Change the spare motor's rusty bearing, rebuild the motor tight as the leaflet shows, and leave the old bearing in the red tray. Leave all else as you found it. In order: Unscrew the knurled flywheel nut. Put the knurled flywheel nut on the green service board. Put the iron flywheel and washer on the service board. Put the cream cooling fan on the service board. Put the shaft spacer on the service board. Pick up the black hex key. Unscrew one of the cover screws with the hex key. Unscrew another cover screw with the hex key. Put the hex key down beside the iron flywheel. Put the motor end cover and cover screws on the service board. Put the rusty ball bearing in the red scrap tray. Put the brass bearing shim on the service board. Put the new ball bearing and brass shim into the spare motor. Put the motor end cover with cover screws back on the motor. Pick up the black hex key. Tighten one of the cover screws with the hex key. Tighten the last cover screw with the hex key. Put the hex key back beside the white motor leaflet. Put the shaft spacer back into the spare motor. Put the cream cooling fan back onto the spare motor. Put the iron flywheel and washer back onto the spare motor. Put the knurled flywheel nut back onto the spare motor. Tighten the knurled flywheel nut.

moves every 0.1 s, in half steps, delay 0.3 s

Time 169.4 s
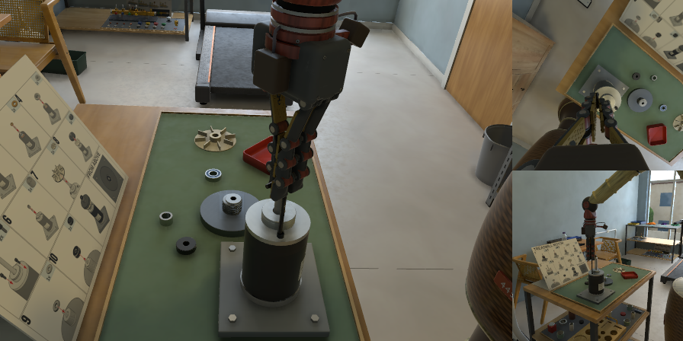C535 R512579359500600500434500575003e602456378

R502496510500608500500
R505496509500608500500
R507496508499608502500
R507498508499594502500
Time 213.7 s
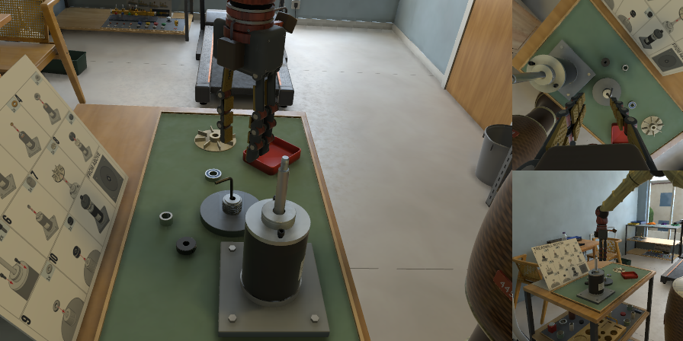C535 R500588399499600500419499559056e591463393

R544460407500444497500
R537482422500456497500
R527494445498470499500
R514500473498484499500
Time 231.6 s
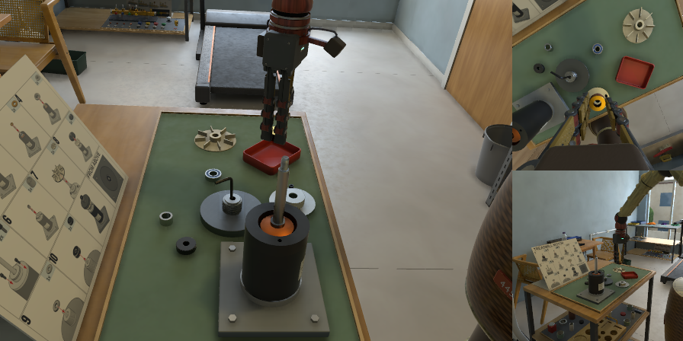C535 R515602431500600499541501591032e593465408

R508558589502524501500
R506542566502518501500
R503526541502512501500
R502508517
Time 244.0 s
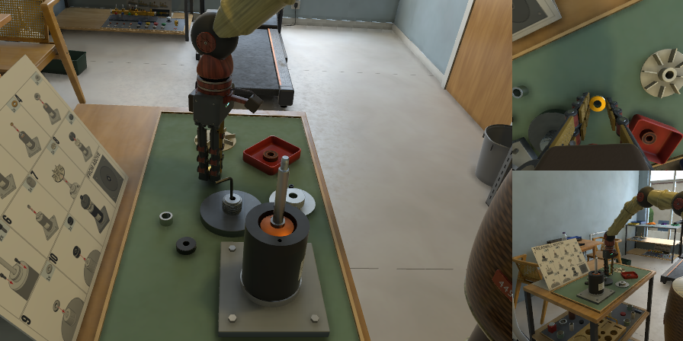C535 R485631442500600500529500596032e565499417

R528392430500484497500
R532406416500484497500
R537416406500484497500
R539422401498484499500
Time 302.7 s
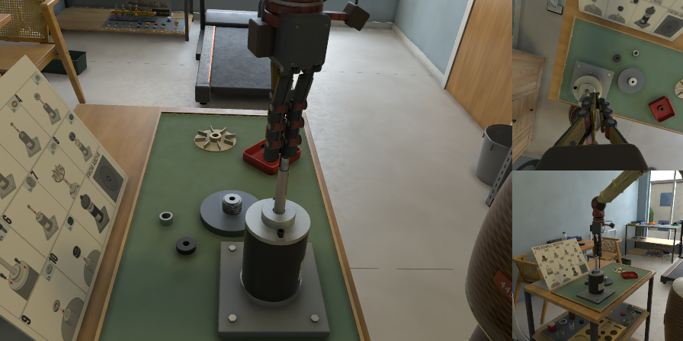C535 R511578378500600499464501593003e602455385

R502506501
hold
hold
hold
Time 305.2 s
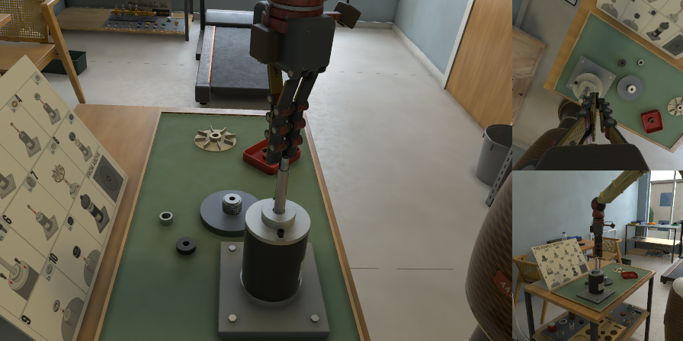C535 R511579378500600500446500584003e602455385

R504498508499612502500
R507498508499612502500
R507498508500612500500
R506498505500612500500
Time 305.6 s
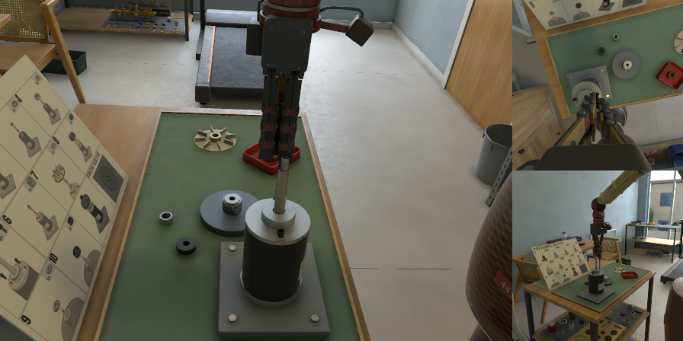C535 R511579379500600500513500599003e601456385

R507498503500612500500
R507498503500610500500
R509498502500610500500
R510498500500612500500
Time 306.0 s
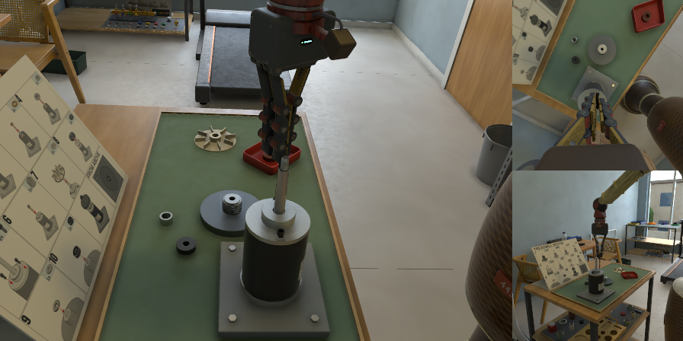C535 R512580380500600499582501558003e602456386

R508498499500612500500
R508500499498612499500
R508500496498612499500
R507500495500602500500
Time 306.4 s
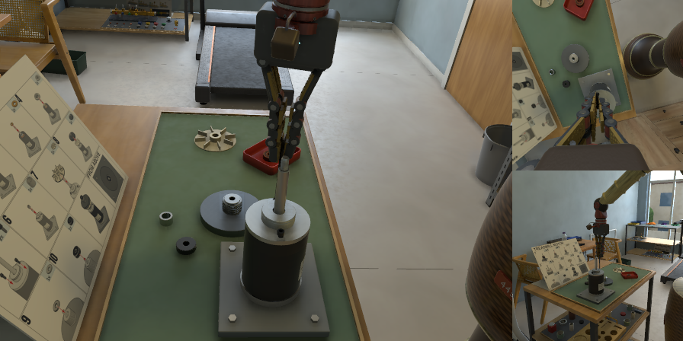C535 R513580380499600500595500470003e603455386

R505500497
R503502500500504500500
R502502501
R502500501498494499500
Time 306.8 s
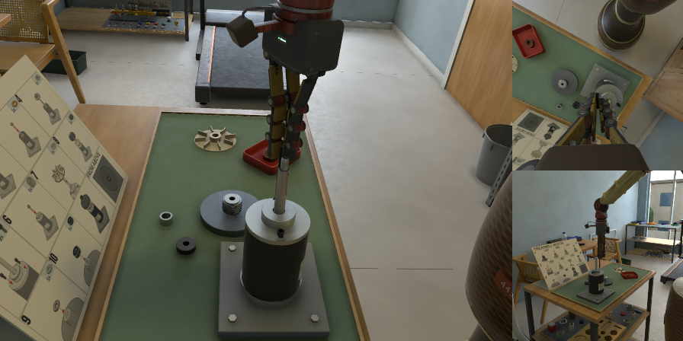C535 R514580380500600500549500413003e604455386

hold
hold
R503500500500510500500
R503500500500520500500
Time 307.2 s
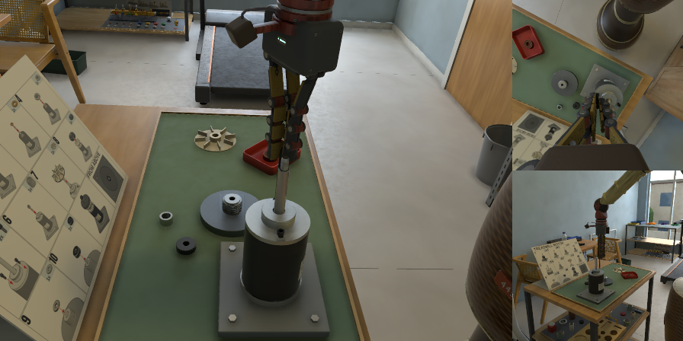C535 R514580380500600500552500415003e604455386

R503500500500516500500
hold
R503500500500502500500
hold
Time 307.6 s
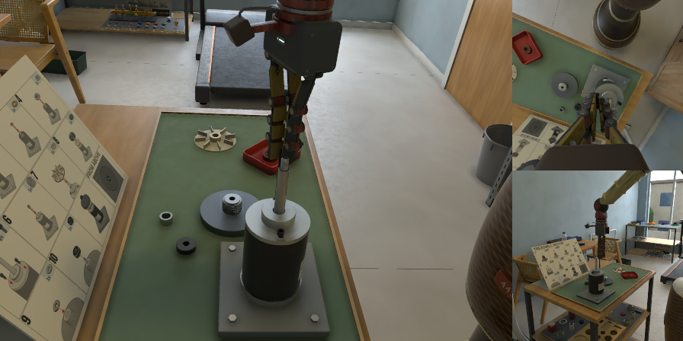C535 R514580380500600500545500411003e604455386

hold
R502494501500482500500
R500488503500458500500
R499486504500424500500
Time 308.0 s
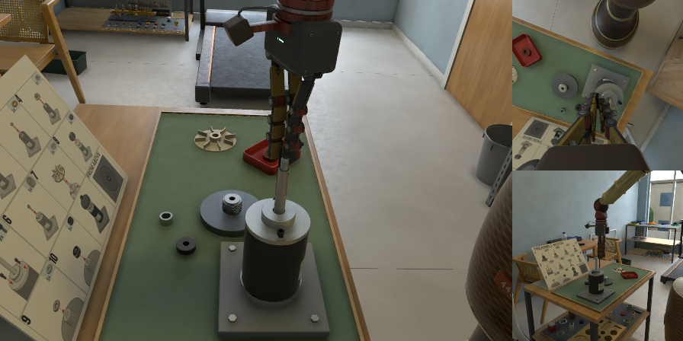C535 R514580379500600500543500410003e604455386

R498490506500396500500
R496496505500382500500
R495498503500380500500
R494498501500380500500
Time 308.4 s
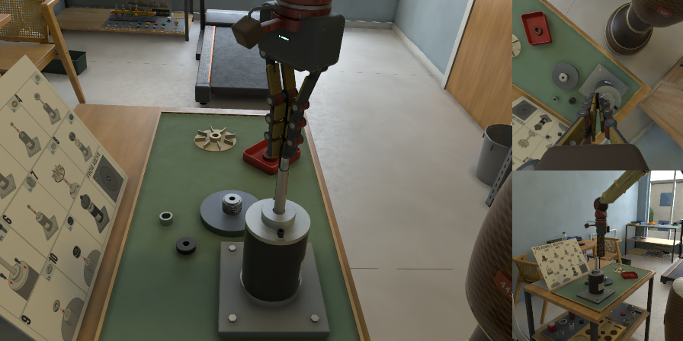C535 R514579380500600500575500434003e604455386

R496496499500380500500
R497496497499378502500
R497496497499378502500
R497496497502378501500
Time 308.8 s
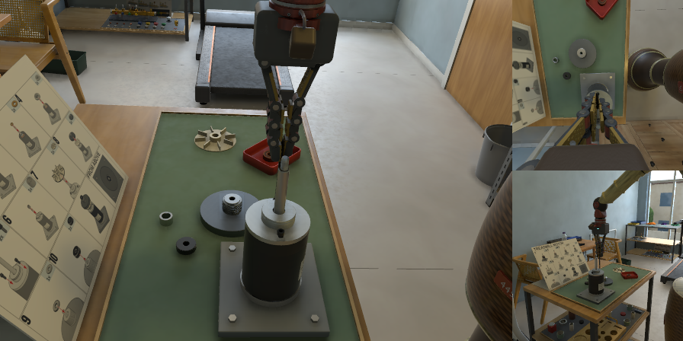C535 R513579380500600500600500506003e603455386

R497496495502378501500
R499496492500378500500
R502496491500378500500
R503498493500378500500
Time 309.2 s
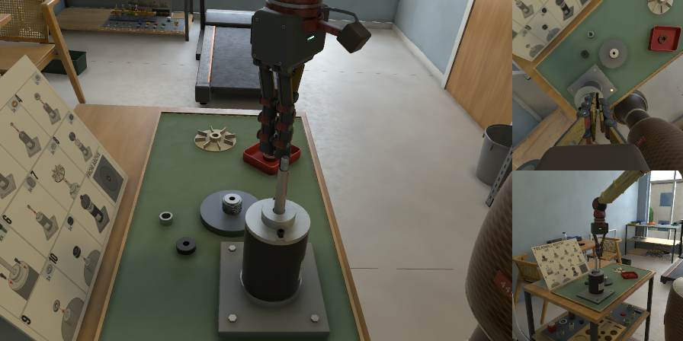C535 R511579380500600500548500588003e602455386

R505498494502388501500
R505496497500428500500
hold
R502496501500496500500
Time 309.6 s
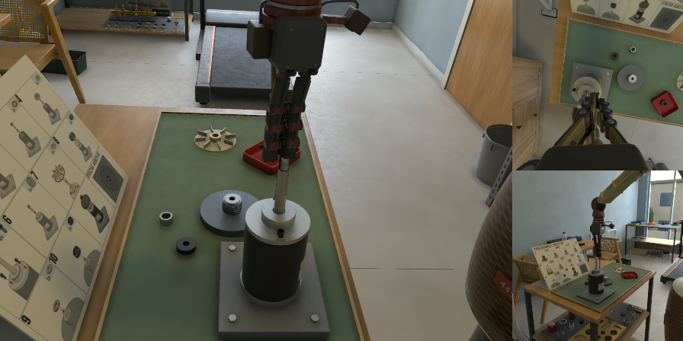C535 R511579378500600500472500596003e602456385

hold
R502498501500502500500
R502504501500516500500
R502510501499538502500
R502508504499572502500
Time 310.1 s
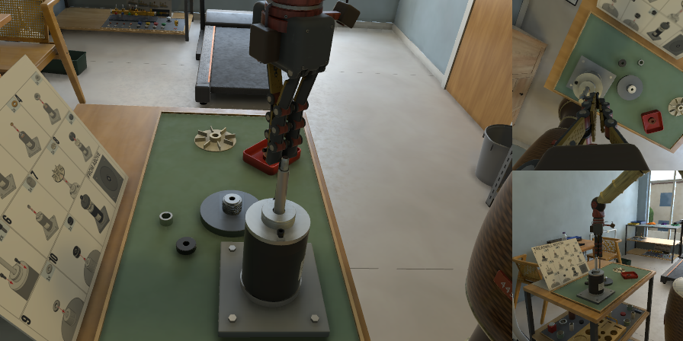C535 R511579378500600500443500582003e602456385

R499500507500604500500
R501500508500618500500
R504500508500622500500
R507500508500622500500
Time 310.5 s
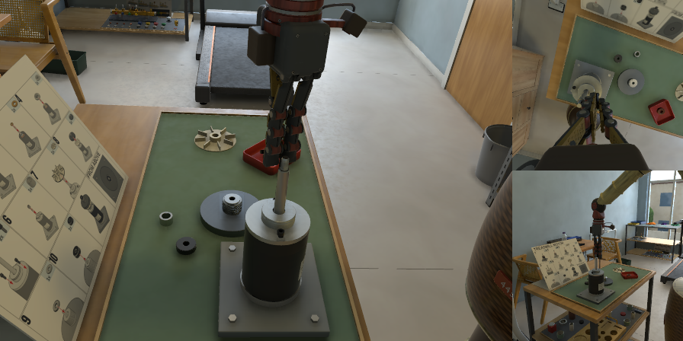C535 R511580378500600500469500595003e601456385

R507500508500622500500
R508500506500624500500
R509500505500624500500
R510500503500622500500
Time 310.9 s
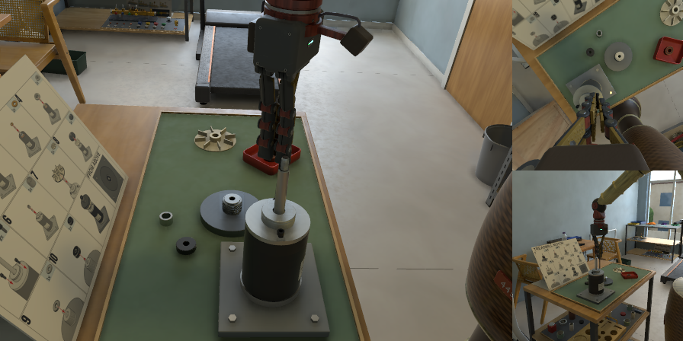C535 R511580380500600500554500584003e601456386

R512500502500622500500
R510500500500622500500
R510500498500622500500
R508500496500624500500
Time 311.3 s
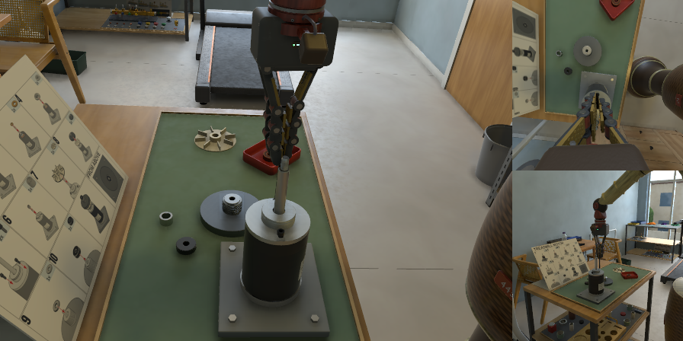C535 R513580380500600500599500510003e602456386

R508500496500616500500
R505500497499572502500
R503500500500526500500
hold
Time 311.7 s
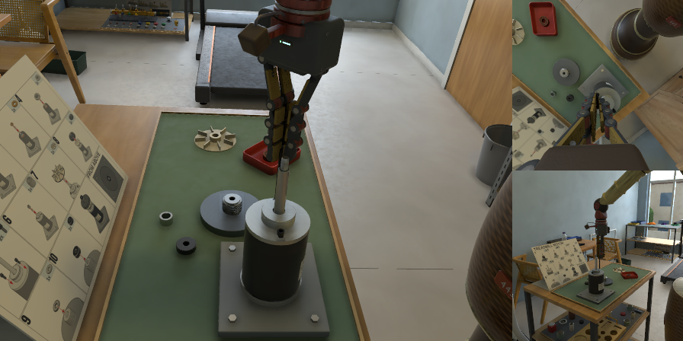C535 R514580380500600500570500428003e603455386

hold
R503492503499484502500
R502486504499460502500
R499486504500426500500
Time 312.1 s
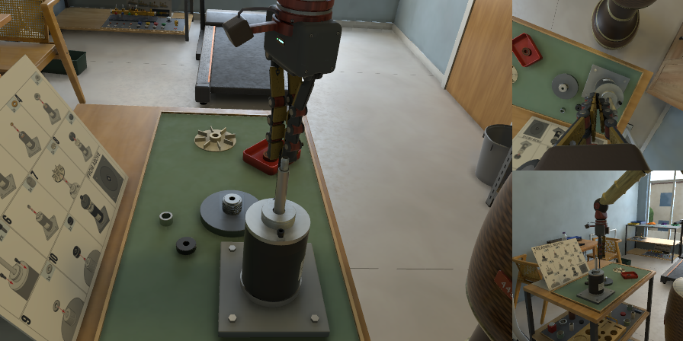C535 R514580379500600500544500410003e603455386

R496492505500396500500
R495498503500382500500
R495498503500378500500
R496496502502378501500
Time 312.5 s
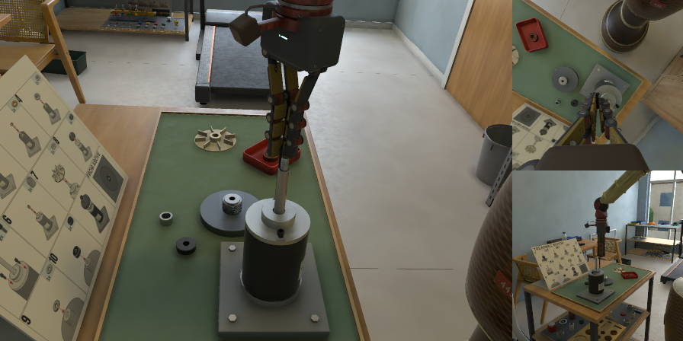C535 R514579380500600500568500427003e604454386

R496496499502378501500
R497496497500378500500
R497498497500380500500
R497496495500380500500
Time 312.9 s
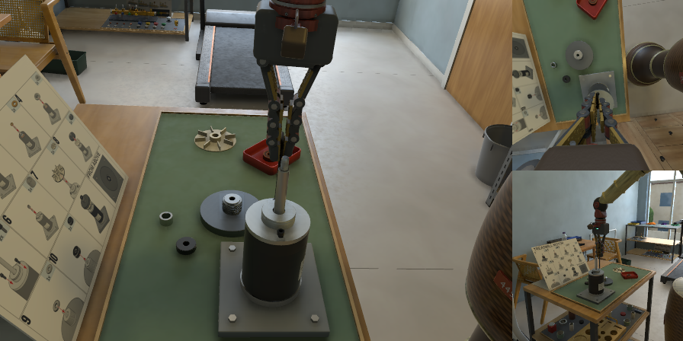C535 R512579381500600500600500506003e603455386

R498496493500378500500
R499496494500378500500
R502498494500378500500
R503496493500378500500
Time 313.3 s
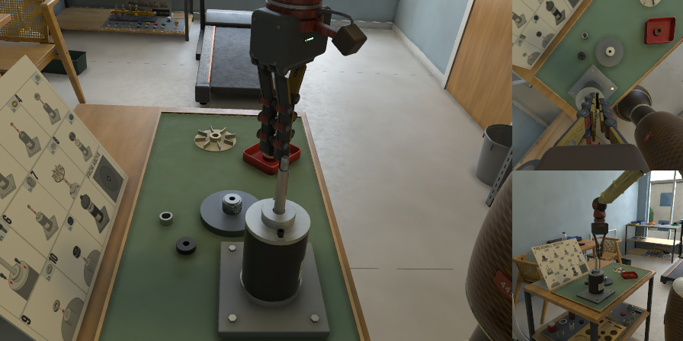C535 R511579380500600500558500581003e602456386

R505496494500386500500
R504496495500428500500
R504498498
R503498500499496502500
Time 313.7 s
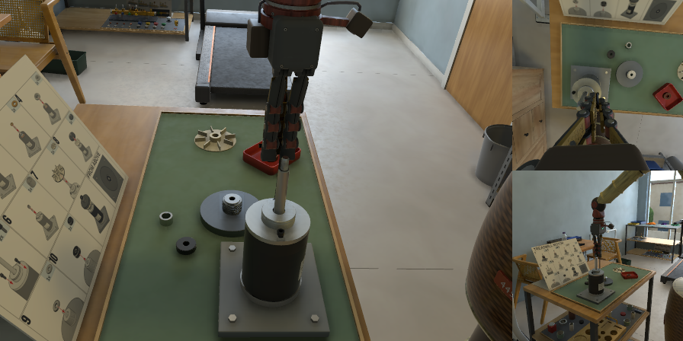C535 R511579378500600500472500596003e602456385

hold
hold
R500502503500516500500
R500508503500538500500
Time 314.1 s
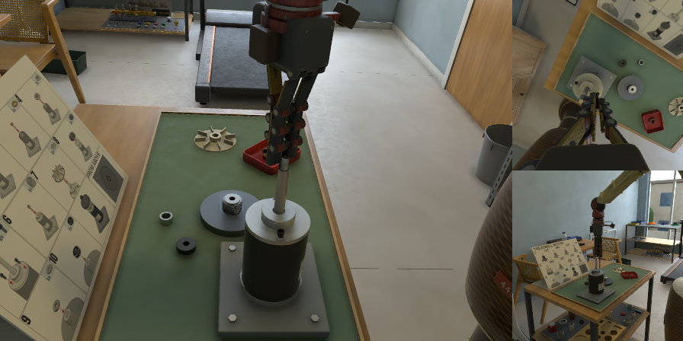C535 R511579377500600500443500582003e602456385

R501508506500574500500
R501502506500604500500
R501500508500618500500
R504500508500622500500
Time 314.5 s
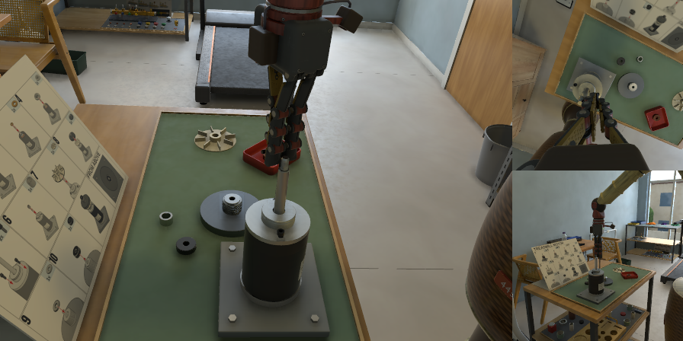C535 R511580378500600499454501589003e601456385

R507500508500622500500
R507500508500622500500
R508500506500624500500
R509500505500624500500
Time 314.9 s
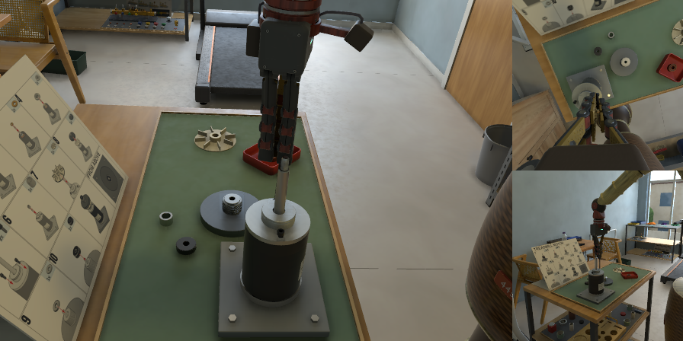C535 R511580379500600500534500594003e601456385

R510500503500624500500
R510500500499620502500
R502496501500490500500
hold
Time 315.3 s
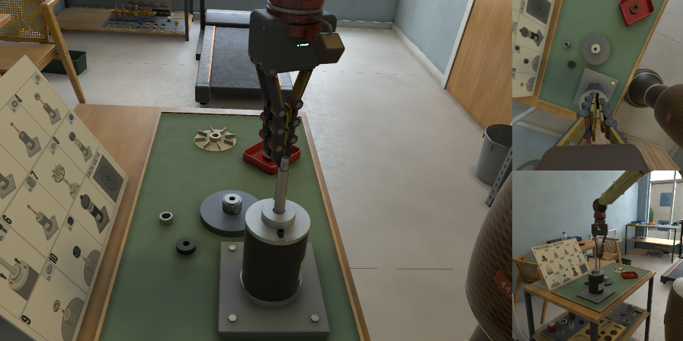C535 R512580380500600500590500543004e602456386

hold
hold
hold
R503468500
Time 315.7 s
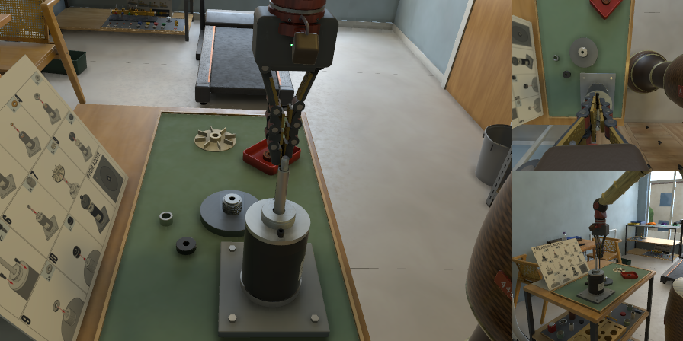C535 R512580380501600500599499514004e602456386

R501440498500496500500
R497426495500482500500
R495430491500464500500
R493476484501438498500
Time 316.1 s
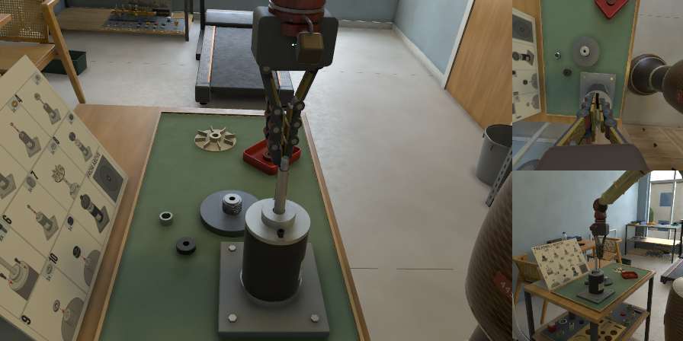C535 R513580381500600500599500516004e603455386

R478496480501414498500
R475502477501402498500
R479500475500400500500
R488496477499402502500
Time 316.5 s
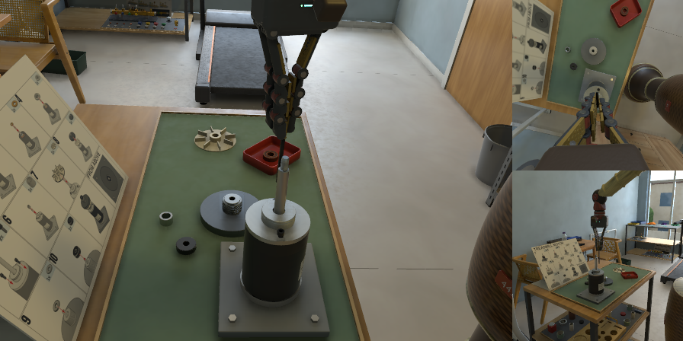C535 R511569379499600500591500541004e605453385

R493494477499402502500
R499494476500400500500
R503496474500400500500
R509498473500402500500
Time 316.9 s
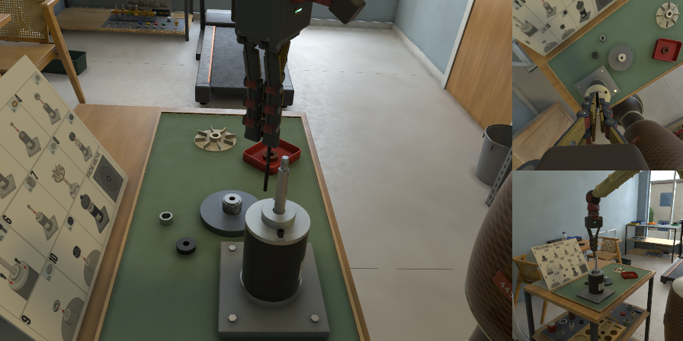C535 R506570373500600500541499591004e601455383

R513498474500402500500
R519498474500400500500
R520498475500402500500
R518500481500414500500
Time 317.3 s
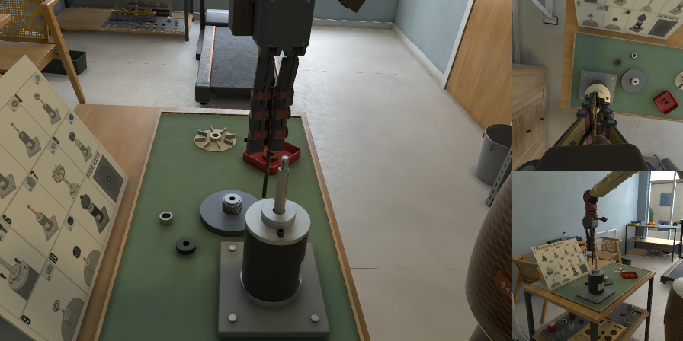C535 R506570368500600500469500595004e601455381

R511506486500430500500
R508520491500458500500
R508532493
R507524498
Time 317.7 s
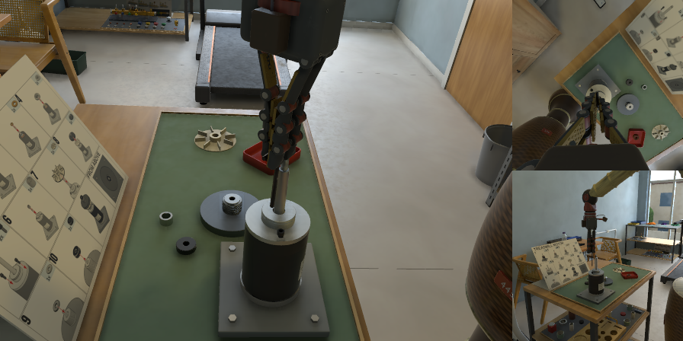C535 R509570363500600500419499559004e603454380

R504506501499500502500
hold
hold
hold
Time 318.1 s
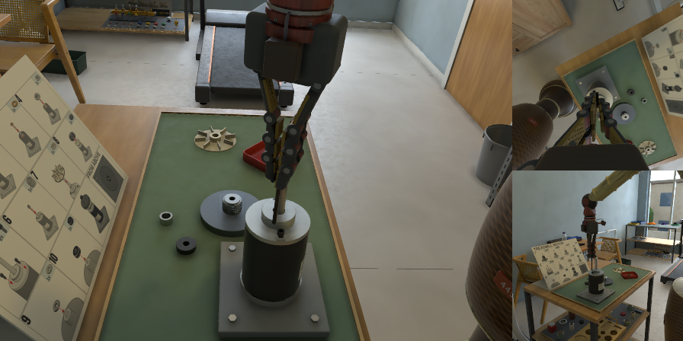C535 R511576361500600501407500536004e602456379

R499498502
hold
hold
hold
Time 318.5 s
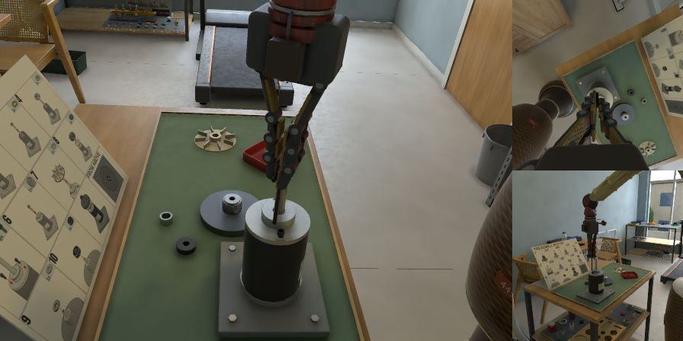C535 R511575361499600500407499536004e603455379

R511504493
R518512487498500499500
R514516489
R508516496
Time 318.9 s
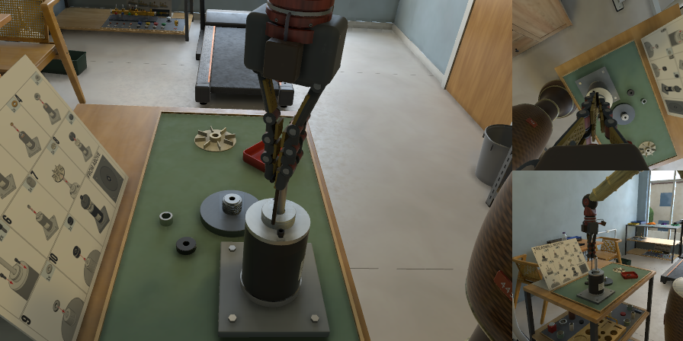C535 R511575361499600500407499536004e602455379

hold
hold
R504504501
R504494501500492497500
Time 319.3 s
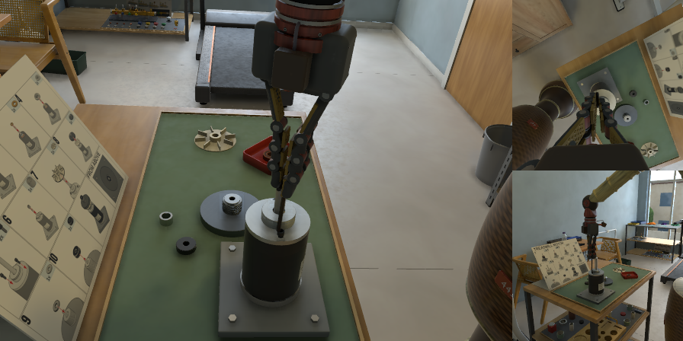C535 R513577359499600500407499536004e603455378

R507492501498462499500
R510492500500428500500
R513494503500410500500
R510494503500408500500
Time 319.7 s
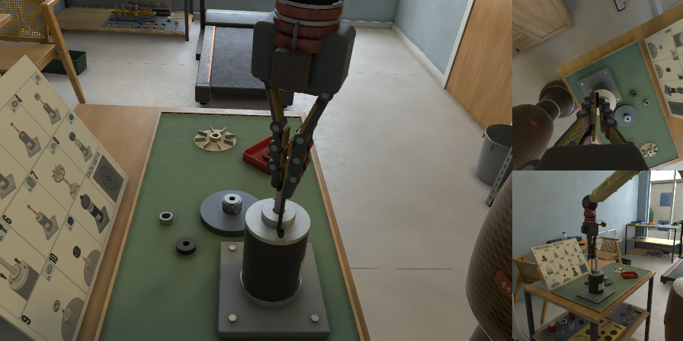C535 R513577359500600500406500534004e603456378

R507496503500408500500
R507498503500422500500
R502500501500492500500
R496500499499566502500
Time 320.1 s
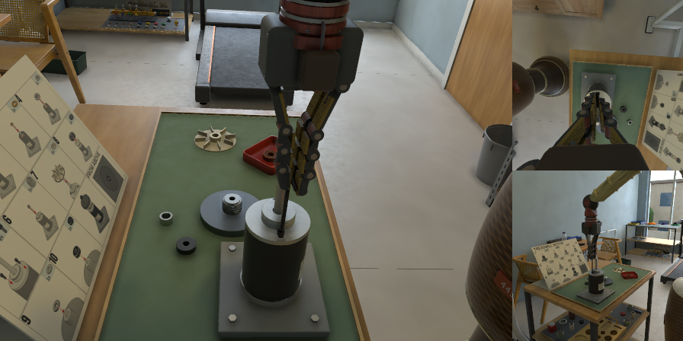C535 R515576359500600500403500476004e604455378

R493500499500604500500
R493498502500610500500
R493498502500610500500
R493498505499612502500
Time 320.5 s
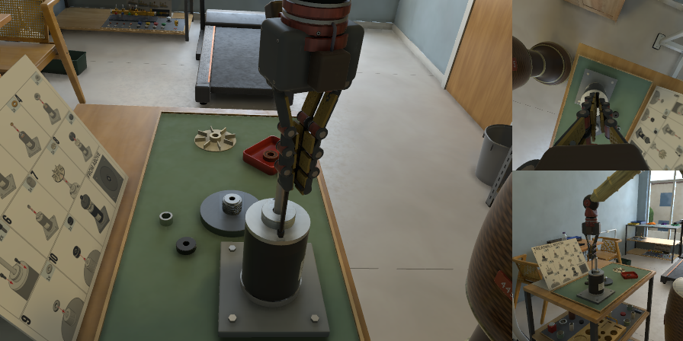C535 R514577359500600500405500467004e604455378

R495498506499612502500
R497498507500612500500
R498498509500612500500
R497498510500612500500
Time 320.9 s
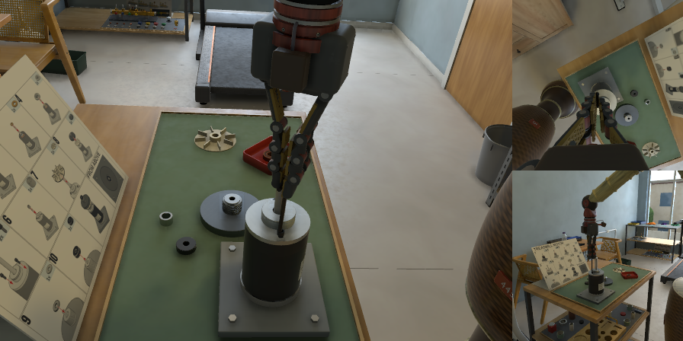C535 R513577359500600500407500537004e603455378

R498498512500612500500
R501500511500612500500
R504500511499610502500
R507500511499610502500
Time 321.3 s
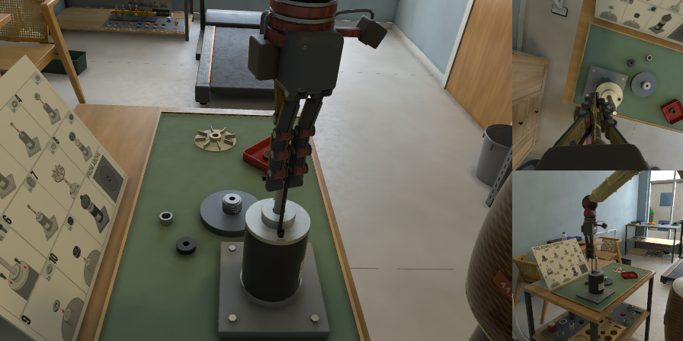C535 R512577360500600500465500594004e602456378

R508500509500612500500
R508500509500604500500
R506502505500554500500
R503504503500504500500
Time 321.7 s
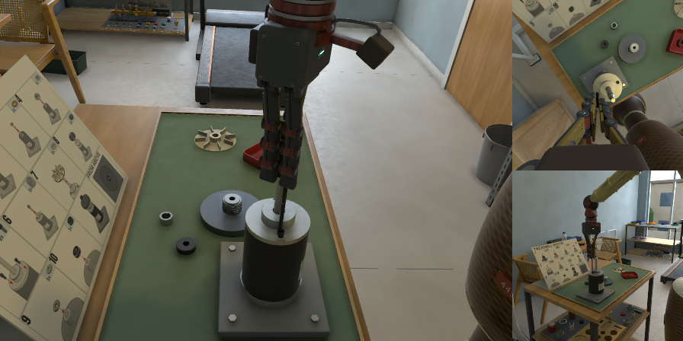C535 R512577362500600500544500590004e602456379

R502506501500488500500
hold
hold
R504496501
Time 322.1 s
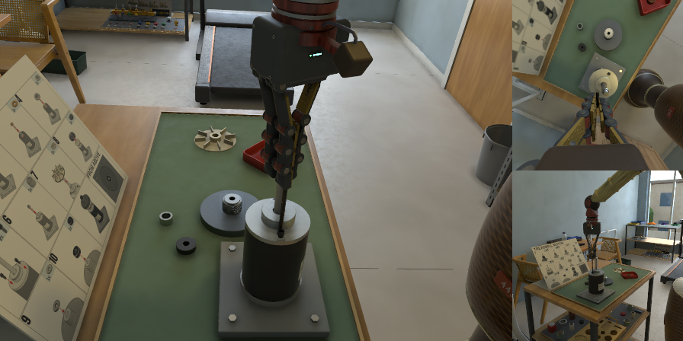C535 R512577363500600500584501555004e603455380

R503486500500494500500
R501484498500470500500
R500488497500444500500
R500496497500430500500
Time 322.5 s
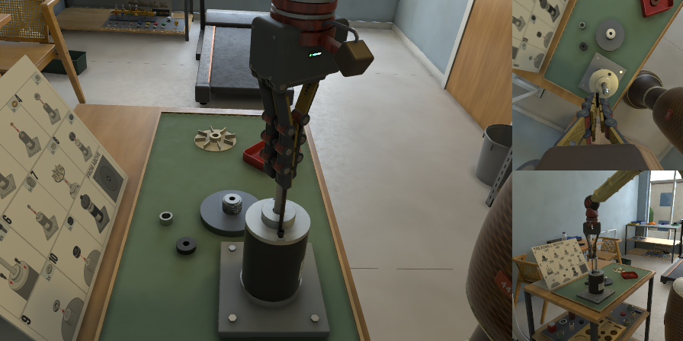C535 R512577363500600500582500557004e603455380

R498498499500434500500
R500502500500458500500
R502504501
hold
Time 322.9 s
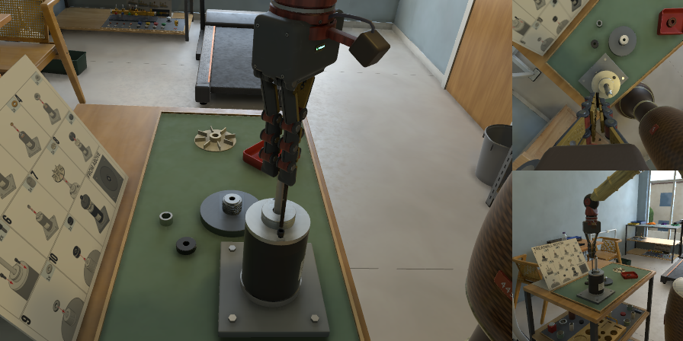C535 R512575362500600500564500577004e603455379

R502498501
hold
hold
R502494501
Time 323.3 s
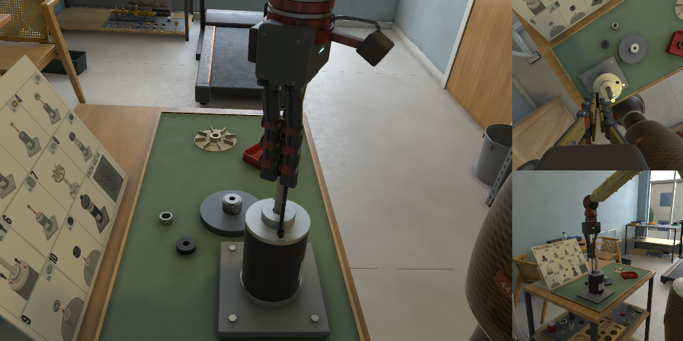C535 R512576362500600500542500591004e602456379

R503492503500504500500
R505492504500528500500
R505494507500556500500
R505496507500570500500
R506498505500566500500
R505504504500540500500
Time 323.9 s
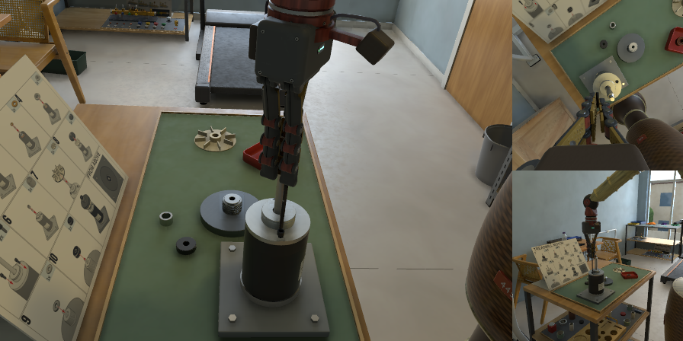C535 R512576362500600500546500589004e603455379

R503510503500514500500
R502508501
hold
hold
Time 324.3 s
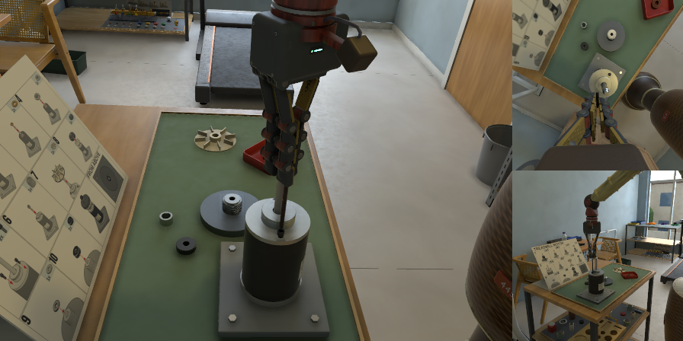C535 R512576363500600500581500559004e603455380

R504500501500512500500
R504498501500518500500
R504492501499498502500
R500488500499468502500
